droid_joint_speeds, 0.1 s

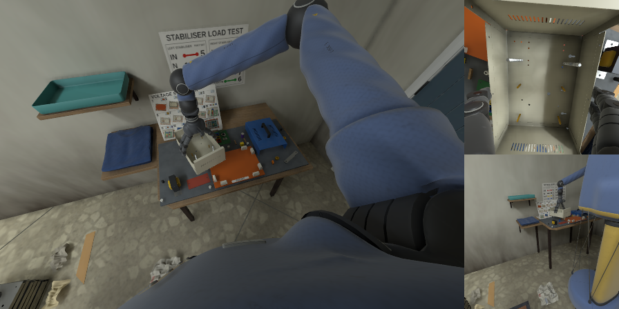R joints 100 20 -115 103 -67 4 65, 720 -17 932, 0 0 -100, -29 96 0, 152, tips 0 -100 172, 15 98 174, -15 98 174. Torso joints 776. Base. Head -17 53. Camera 130 -26 1583, 58 -18 -80, -30 -96 0

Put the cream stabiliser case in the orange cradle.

[-0.06, 0.36, 0.09, 0.38, -0.11, -0.22, 1.74, 0.00, 0.000, 0.000, 0.000, 0.000, 0.000, 0.000, 0.000, 0.000, 0.000, 0.002, 0.000, 0.000, 0.00, 0.00, 0.00]
